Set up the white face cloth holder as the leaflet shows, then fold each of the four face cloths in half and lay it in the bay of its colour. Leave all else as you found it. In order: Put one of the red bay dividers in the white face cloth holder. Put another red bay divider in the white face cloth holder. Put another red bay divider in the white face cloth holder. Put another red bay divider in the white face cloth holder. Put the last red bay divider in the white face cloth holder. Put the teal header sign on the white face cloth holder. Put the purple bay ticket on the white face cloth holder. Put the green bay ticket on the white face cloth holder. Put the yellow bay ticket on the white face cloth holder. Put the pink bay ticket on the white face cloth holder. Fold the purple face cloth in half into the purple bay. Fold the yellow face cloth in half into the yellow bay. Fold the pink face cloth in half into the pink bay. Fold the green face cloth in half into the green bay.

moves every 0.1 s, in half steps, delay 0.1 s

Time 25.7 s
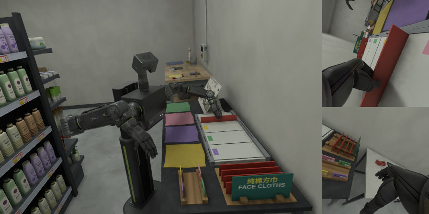C522 R473616425500600500586500448081t513490603i518589604m503590605r489590602l476588586e386597460 L598681622538590481523511597000t513463604i514450607m502451606r490441603l477435591e521625673

L500504500
L500506500
L500508500
L499510502
hold
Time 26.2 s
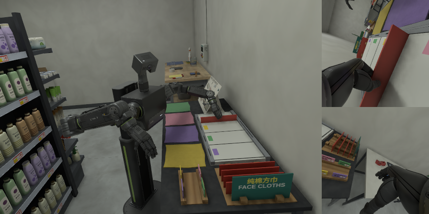C522 R472616425500600500586500448081t513490603i518589604m503590605r489590602l476588586e386597460 L598682622538591481523511597000t512463604i514450607m502451606r490441603l477435591e521625673

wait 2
L500506500
L500502500
L500498500
L499496502
hold
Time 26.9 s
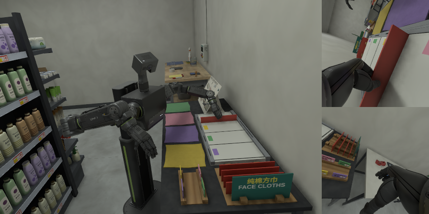C522 R473616425500600500586500448081t513490603i518589604m503590605r489590602l476588586e386597460 L598681622538591481523510597000t512463604i514450607m502451606r490441603l477435591e521625673

hold
hold
L498496499
L498494499
hold
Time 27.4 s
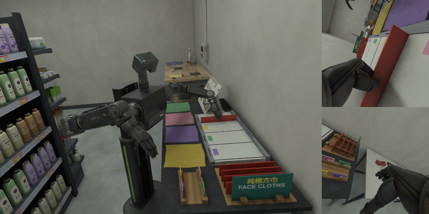C522 R473616425500600500586500448081t513490603i518589604m503590605r489590602l476588586e386597460 L598681623538591481523510597000t513463604i514450607m502451606r490441603l477435591e521625673

hold
hold
L499500502t501497499i503510497m501504498r500506499l500504500
L499502502t502487494i503515495m501507497r500511499l500509500
Lt503476486i501521491m501510495r500516499l500514500
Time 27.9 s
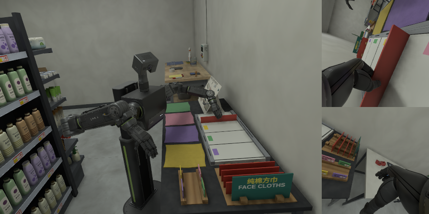C522 R473616425500600500586500448081t513490603i518589604m503590605r489590602l476588586e386597460 L598681623538591481523510597002t513465604i516450607m503451606r490444603l477437591e521625673

Lt503470482i499522490r500514499l500517500
Lm501508496l500515500
L496500500r501505498
Lt502471483r501507497
